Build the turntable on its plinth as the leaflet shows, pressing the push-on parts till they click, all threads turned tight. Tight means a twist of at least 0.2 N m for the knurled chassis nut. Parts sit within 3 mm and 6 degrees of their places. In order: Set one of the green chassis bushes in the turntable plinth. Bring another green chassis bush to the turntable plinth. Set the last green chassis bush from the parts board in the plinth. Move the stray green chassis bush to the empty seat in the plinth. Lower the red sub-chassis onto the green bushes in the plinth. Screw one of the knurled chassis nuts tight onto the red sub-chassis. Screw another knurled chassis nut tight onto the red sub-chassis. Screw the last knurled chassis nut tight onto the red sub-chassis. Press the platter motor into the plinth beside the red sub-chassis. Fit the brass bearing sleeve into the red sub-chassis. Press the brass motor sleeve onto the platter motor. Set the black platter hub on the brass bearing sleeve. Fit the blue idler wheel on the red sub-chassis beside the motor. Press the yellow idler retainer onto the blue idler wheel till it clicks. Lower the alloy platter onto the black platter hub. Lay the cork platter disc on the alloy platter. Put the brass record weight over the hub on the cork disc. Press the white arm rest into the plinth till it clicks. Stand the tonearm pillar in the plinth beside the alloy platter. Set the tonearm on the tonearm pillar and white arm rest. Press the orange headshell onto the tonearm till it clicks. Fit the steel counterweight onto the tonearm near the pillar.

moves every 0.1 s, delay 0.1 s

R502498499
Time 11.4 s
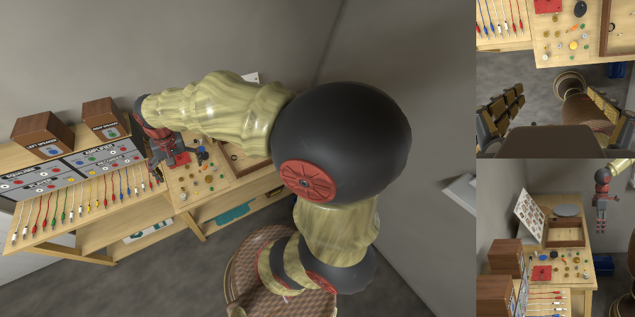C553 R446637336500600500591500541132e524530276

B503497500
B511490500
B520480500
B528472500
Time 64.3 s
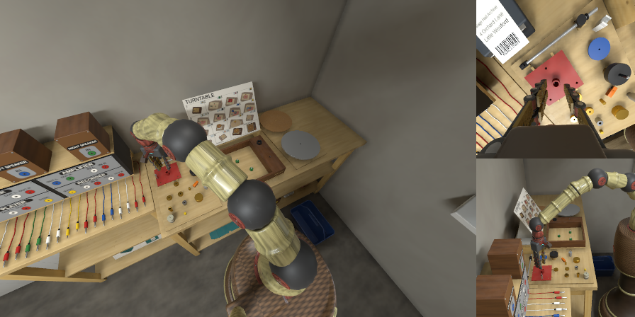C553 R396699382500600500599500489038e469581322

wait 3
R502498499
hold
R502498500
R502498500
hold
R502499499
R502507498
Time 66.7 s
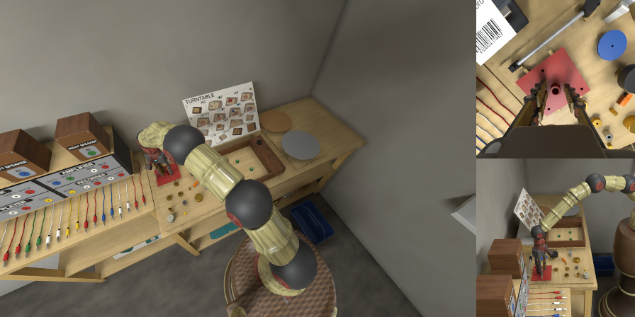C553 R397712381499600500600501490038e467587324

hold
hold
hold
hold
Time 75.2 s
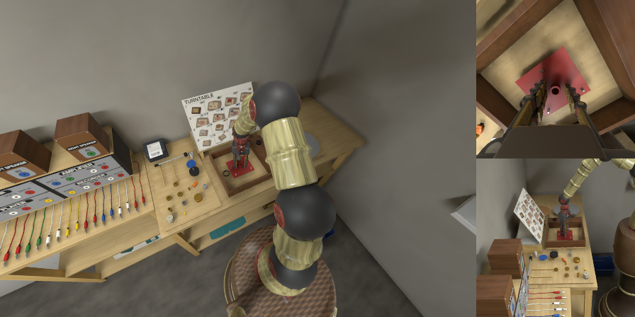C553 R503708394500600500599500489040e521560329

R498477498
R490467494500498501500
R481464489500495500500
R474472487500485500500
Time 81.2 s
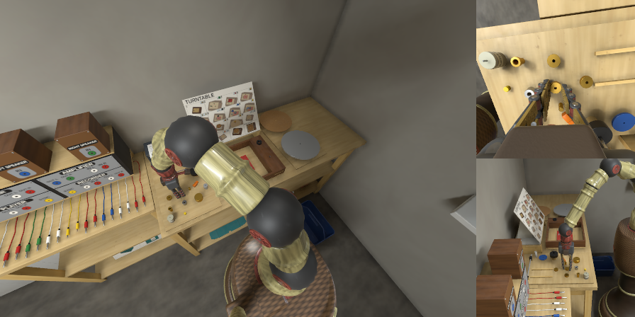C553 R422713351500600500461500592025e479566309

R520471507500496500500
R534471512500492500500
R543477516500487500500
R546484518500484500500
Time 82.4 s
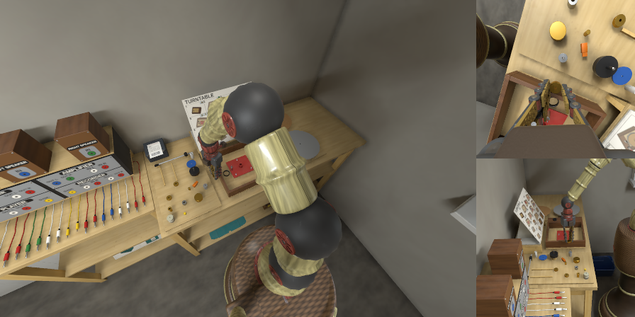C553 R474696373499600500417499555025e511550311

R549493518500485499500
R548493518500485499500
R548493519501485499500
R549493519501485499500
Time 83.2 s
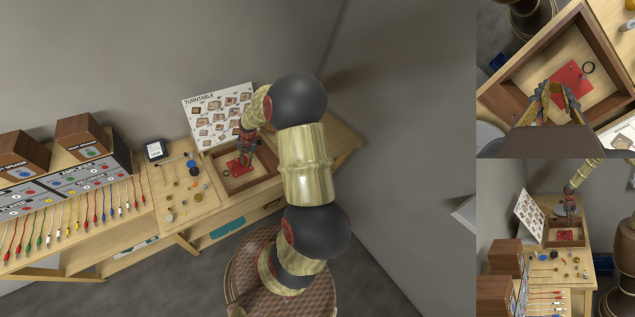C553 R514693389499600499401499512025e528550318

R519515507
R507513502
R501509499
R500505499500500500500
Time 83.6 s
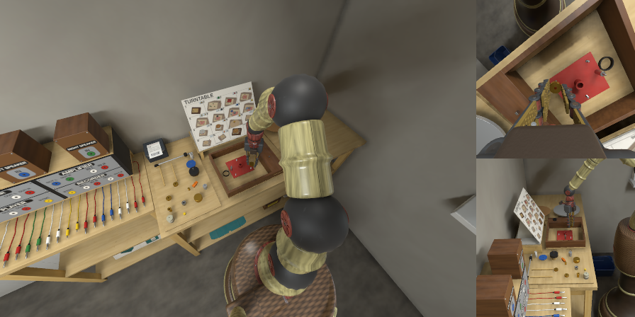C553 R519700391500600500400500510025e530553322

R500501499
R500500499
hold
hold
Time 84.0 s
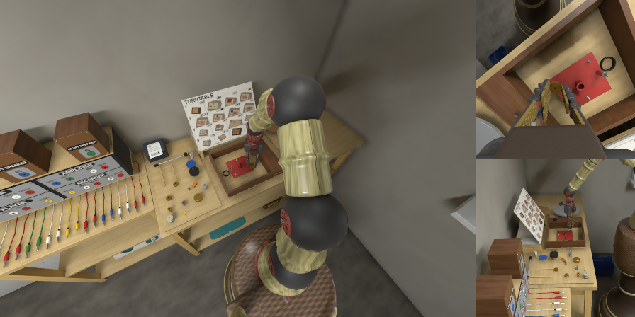C553 R519701391500600500400500510025e530553322

hold
hold
hold
R499499499
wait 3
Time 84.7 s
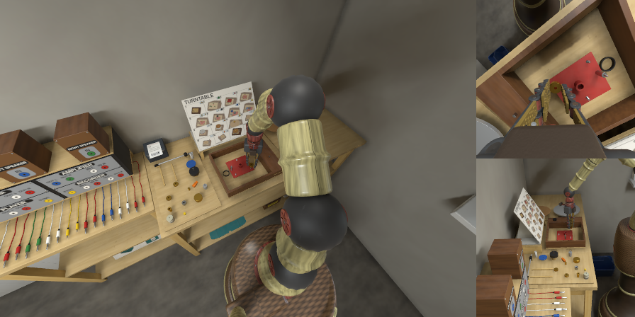C553 R518701391500600500400500510025e530554323

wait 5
R501503499
R501507499
R500508499
R500506499
R500504499
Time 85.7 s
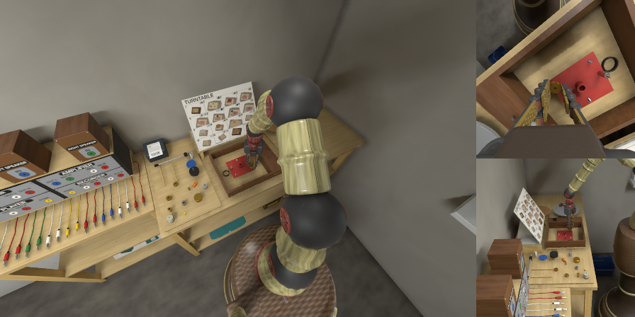C553 R518704391500600500400500510025e529555325

R501502499
R501501498
hold
hold
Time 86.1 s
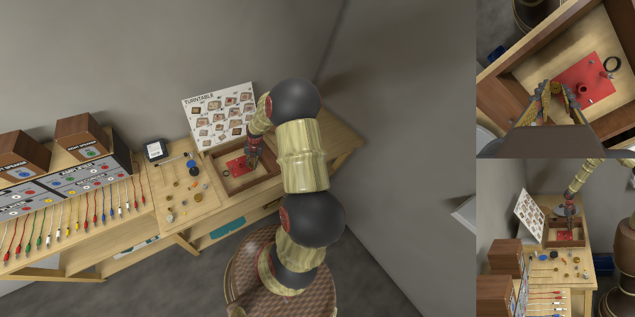C553 R519706391500600500400500510025e530556325

R500498499
R500499499
R500501499
R500503499
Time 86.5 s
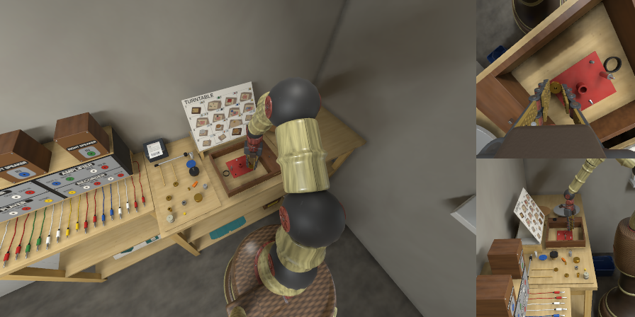C553 R519706392500600500400500510025e529556325

R500502499
hold
hold
R501500498500523500500
R501500498500546500500
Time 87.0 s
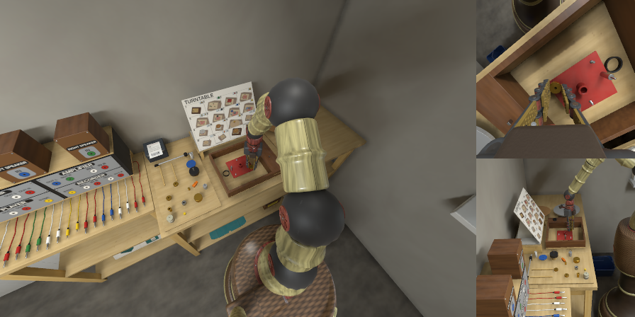C553 R518707392500600500401500514025e529557326

R501500498500554500500
R501500498500555500500
R501500498500555499500
R500501498500555499500
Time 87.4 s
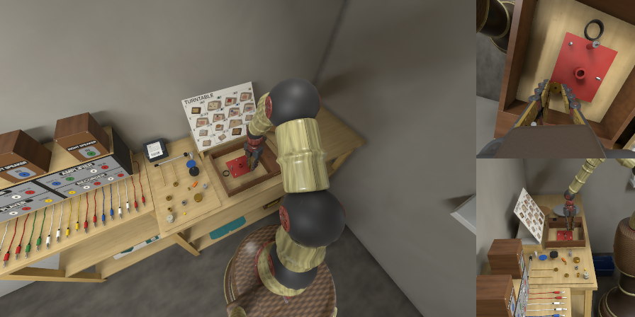C553 R519707392499600500441500581025e529557326

R500500498500556500500
R500500498500556500500
R500500498500556500500
R500500498500555500500
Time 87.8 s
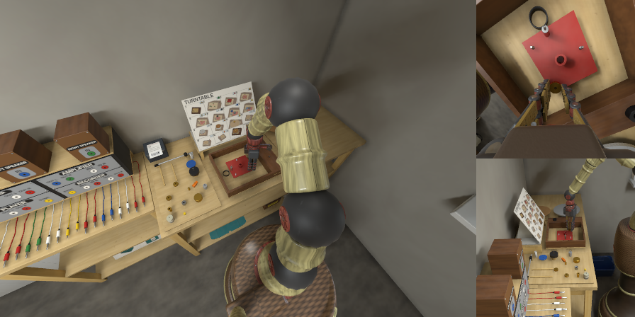C553 R519707391500600500520500598025e529556326

R500500498500555500500
R500501499500556500500
R500501499500556500500
R500501499500556500500
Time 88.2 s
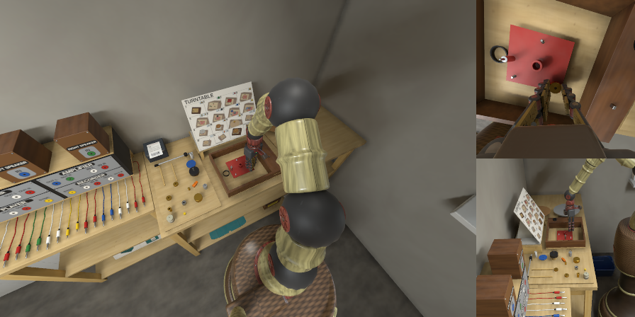C553 R519707391500600500586500552025e529557326

R500501499500556500500
R500501499500555500500
R500501499500555499500
R500501500500556499500
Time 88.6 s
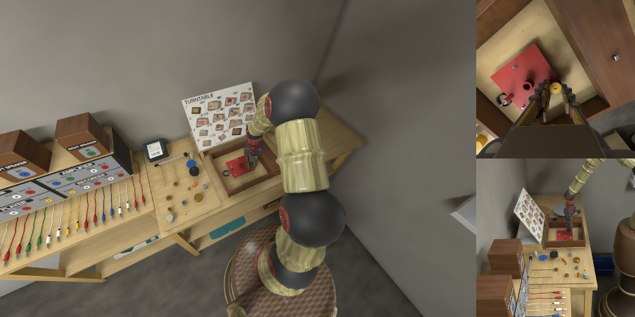C553 R518707391500600500596500472025e529557326

R500501500500556500500
R500501500501556500500
R500501500501555499500
R500501500500555500500
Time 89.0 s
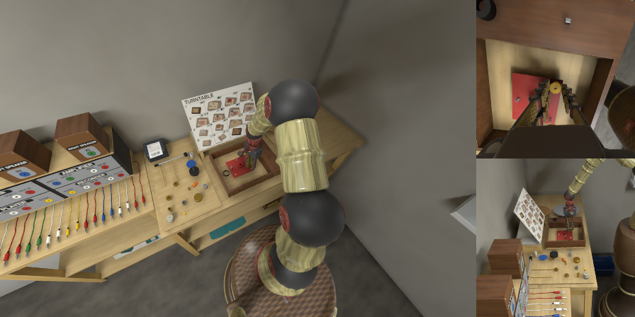C553 R518707391500600500544500410025e529557326

R501501500500556500500
R501501500501556500500
R501501500501555499500
R501501499500556499500
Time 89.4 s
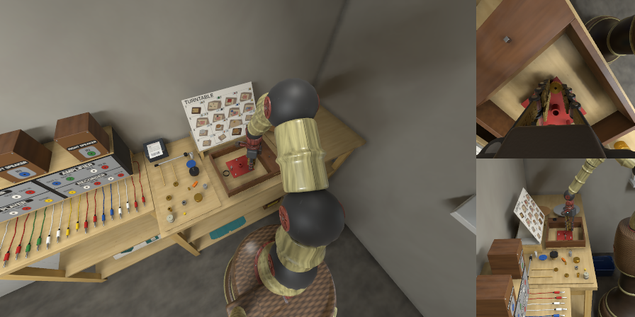C553 R518707392500600500464500407025e529557326

R501501499500556500500
R501501499501552500500
R501500499500532499500
R501500499500512499500
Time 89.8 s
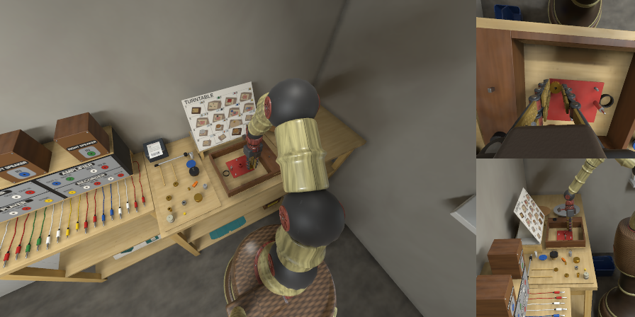C553 R518707392499600500409500457025e529557326

hold
hold
R501501499500500500510
R501501499500500500506
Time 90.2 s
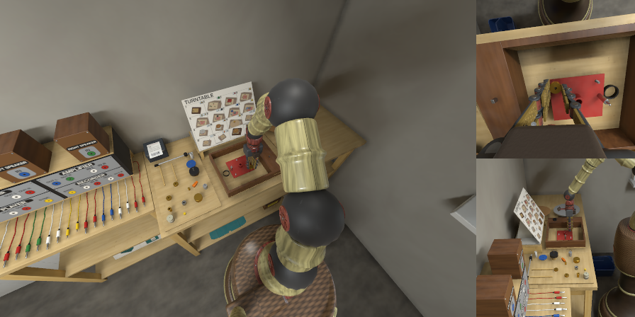C553 R518707392500600500408500462025e529557326

hold
hold
R500498499501496500500
R500497498501478500500
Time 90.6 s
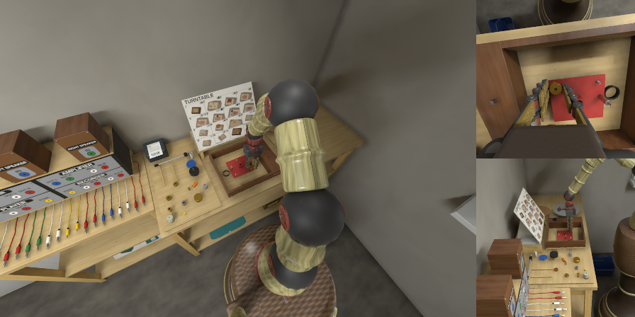C553 R518708391500600499408500461031e529557326

R501498498500458500500
R501498499500449500500
R500498499500448500500
R500498499500448500500
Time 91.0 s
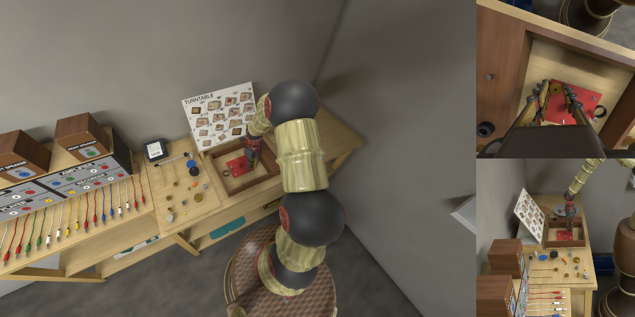C553 R519707391500600500447500415031e529557326

R500498499500448500500
R500498499500447501500
R500499499500447501500
R501499499500448500500
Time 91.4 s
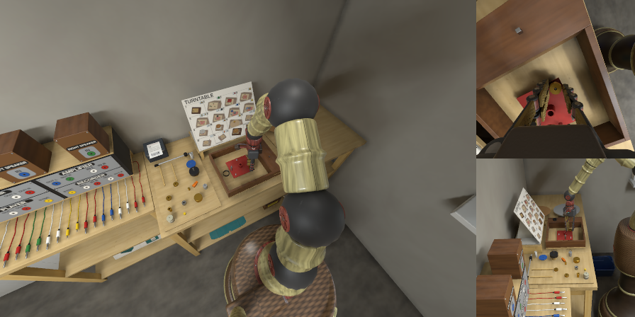C553 R518707391500600500524500403031e529557326

R501498499500448500500
R500498499500447500500
R500498499500447500500
R500499499500448500500
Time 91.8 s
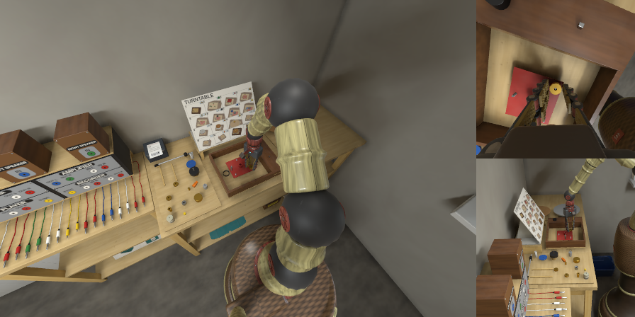C553 R518707391500600500586500449031e529557326

R501498499500448500500
R501499499500447500500
R500498499500447501500
R500498499500448501500
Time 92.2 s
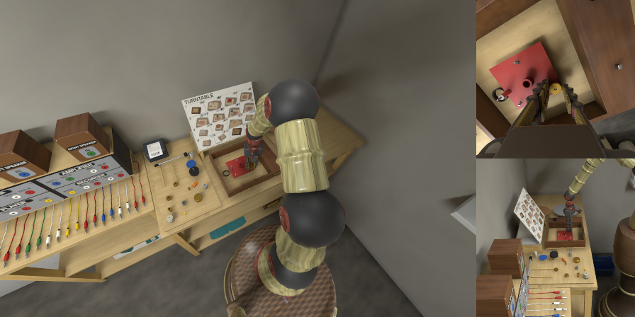C553 R519707391500600500597500525031e529557326

R500498499500448500500
R500499499500447500500
R500499499500447500500
R501498499500448500500
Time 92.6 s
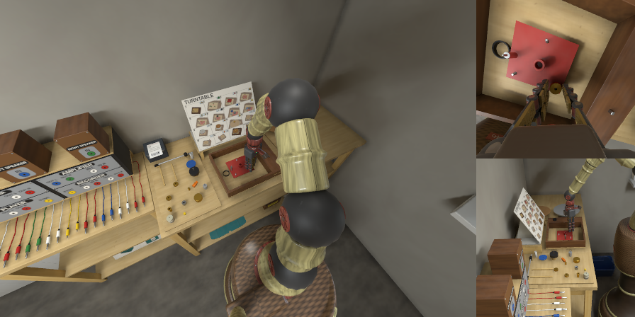C553 R518707391500600500550500587031e529557326

R500498499500448500500
R500498499500447500500
R500499499500447501500
R500499499500448501500
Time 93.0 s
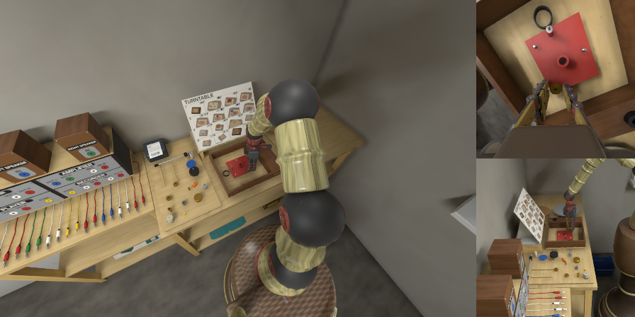C553 R518707391500600500473500596031e529557326

R501498499501451500500
R500498499501469500500
R500498499
R500499499500499500500
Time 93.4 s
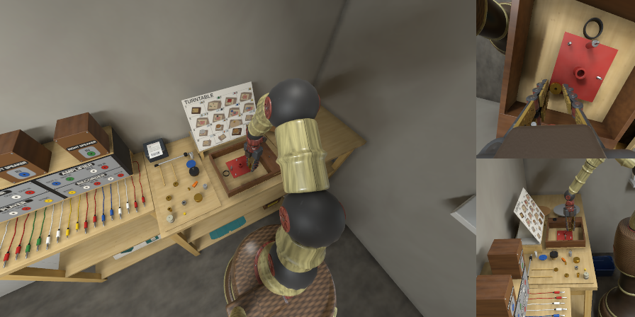C553 R518707391500600500426500567031e529557326

hold
R500498499500500500490
hold
hold
hold
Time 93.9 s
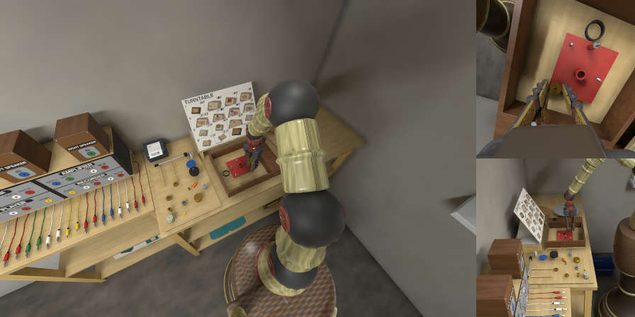C553 R518707391500600500426500567031e529557326

hold
hold
hold
hold
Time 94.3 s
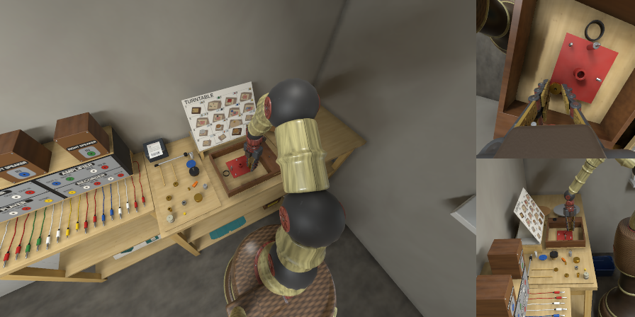C553 R518707391500600500426500567026e529557326

R501499499500500500494
hold
R501499499500504500500
R501499499500522500500
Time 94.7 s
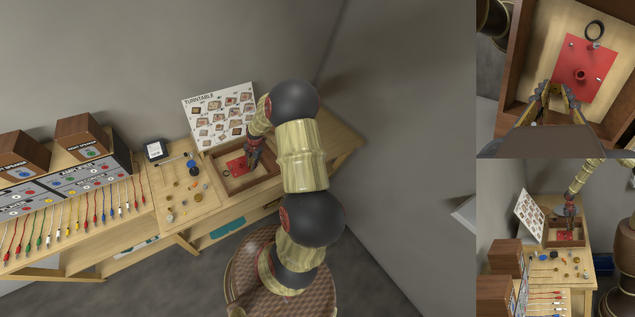C553 R519707391500600500426500567025e529557326

R501499499500542500500
R501499499500551500500
R501499499500552500500
R501499498500552500500
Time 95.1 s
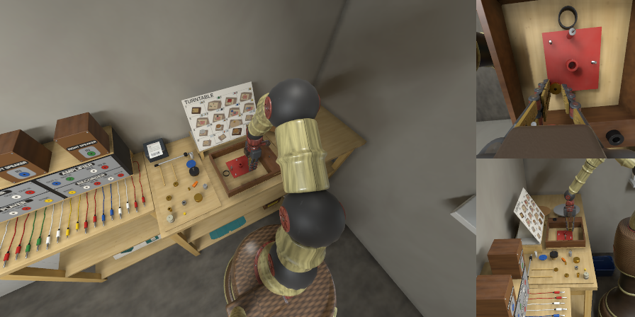C553 R519707391500600500479500598025e530557326

R501499498500552500500
R500499498500553500500
R500499498500553499500
R500499498500552500500
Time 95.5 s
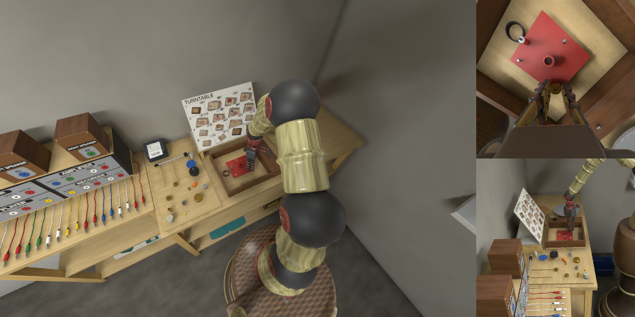C553 R518707391500600501554500584025e529557325

R500499498500553500500
R500499498500553500500
R500499498500552500500
R500499499500553500500
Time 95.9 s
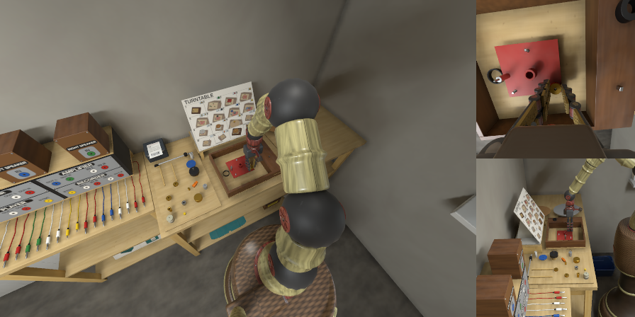C553 R518707391500600501598500520025e529557325

R500499499500553500500
R500499499500552500500
R500499499500552500500
R500499499500553500500
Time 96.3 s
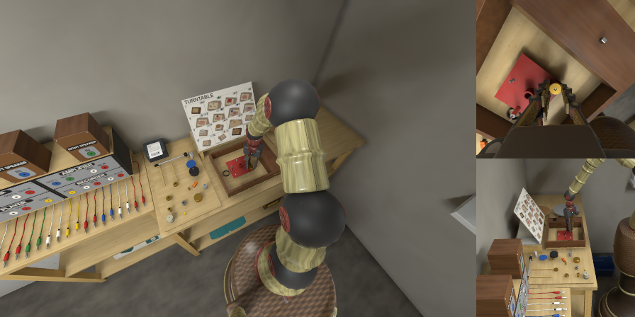C553 R519707391500600500583500445025e529557326

R500499499500553500500
R500499499500553500500
R500499499500553500500
R500499499500552500500
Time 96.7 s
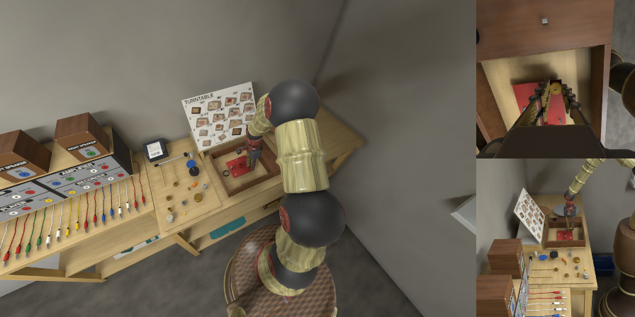C553 R519707391500600500518500402025e529557326

R500499499500552500500
R500499499500553500500
R500499499500553500500
R500499500500553500500
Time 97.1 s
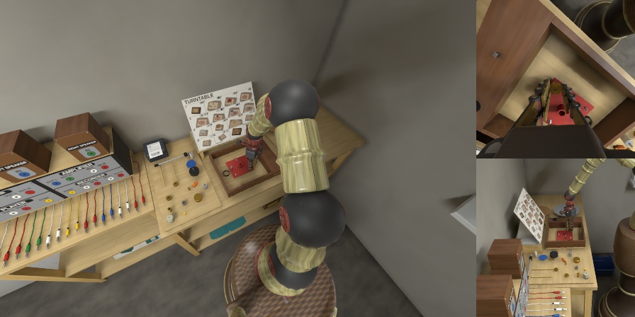C553 R518707391500600500443500418025e529557326

R500499500500549500500
R501499499500530500500
R501499499500511500500
Re498501508
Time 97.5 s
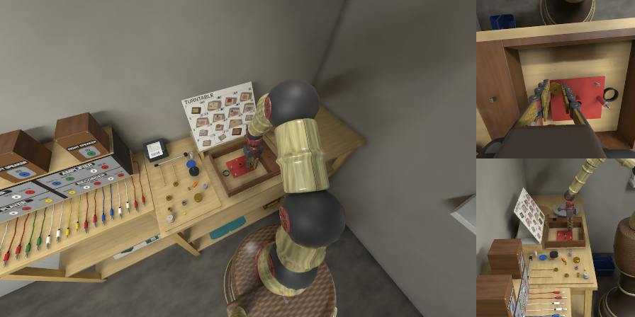C553 R519707391500600500408500461025e529557326

hold
hold
R501499499500499500510
R501499499500500500506
hold
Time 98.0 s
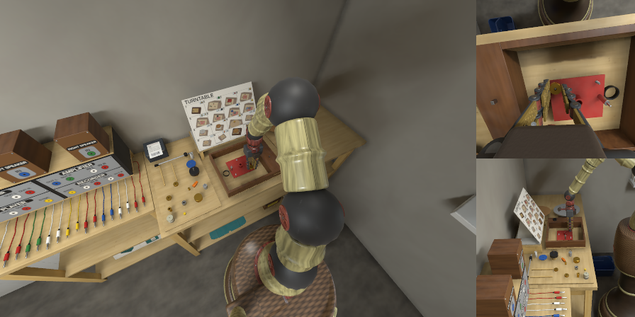C553 R519707391500600500408500462025e529556326

hold
hold
hold
R500498499500496500500
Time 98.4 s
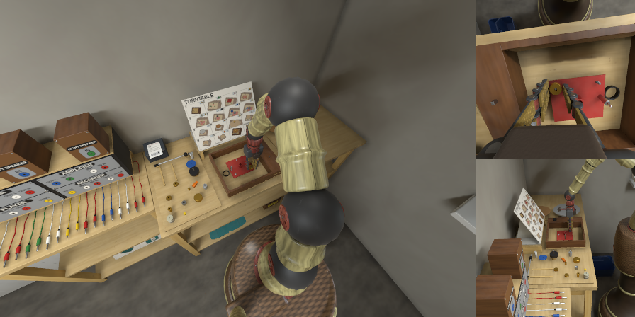C553 R519707391500600500407500462031e529557326

R500498499500477500500
R500499500500458500500
R500499499500450500500
R500498499500448500500
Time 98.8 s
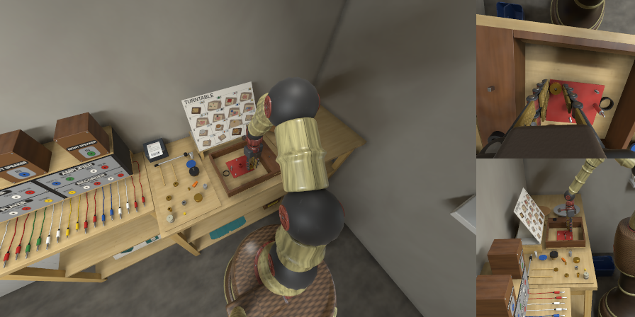C553 R519708391500600500431500427031e529557326

R500498499500447500500
R500498499500447500500
R500499499500448500500
R500499499500448501500
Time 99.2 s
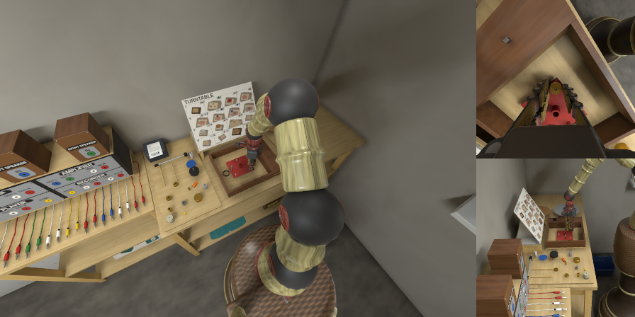C553 R518707391501600500504500400031e529557326

R501498499500447501500
R501498499500447500500
R500498499500448500500
R500499499500448500500
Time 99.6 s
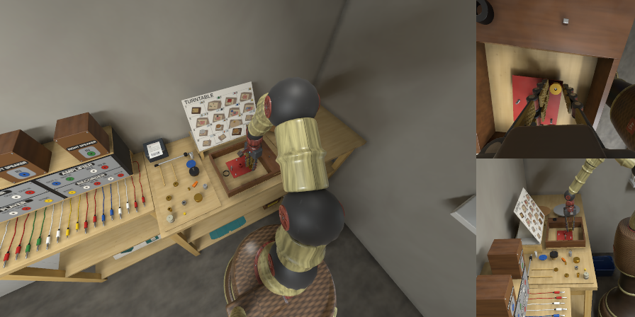C553 R518707391500600500574500433031e529557326

R500499499500447500500
R500498499500447500500
R500498499500448500500
R501498499500448500500
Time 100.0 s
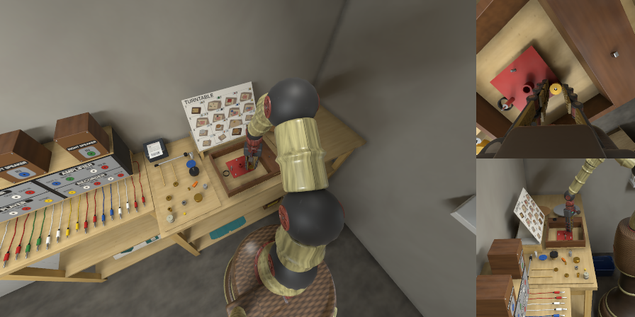C553 R518707391500600500600500505031e529557326

R501499498500447500500
R500499499500447500500
R500498499500448500500
R500498499500448500500
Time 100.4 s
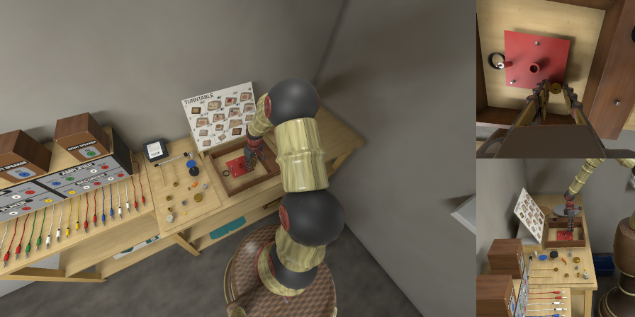C553 R518707391500600500566500575031e529557326

R500498499500447501500
R500499499500447501500
R501499499500448500500
R501499499500448500500
